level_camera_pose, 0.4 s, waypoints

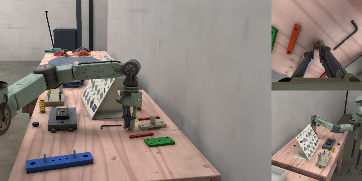R -8 469 1226, 0 100 0, -79 0 62, 14. Base. Camera 497, 1 25 97, 100 -4 0
R498617556500600500421500562014 B500500500

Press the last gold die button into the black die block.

R467604565500600500421500562010
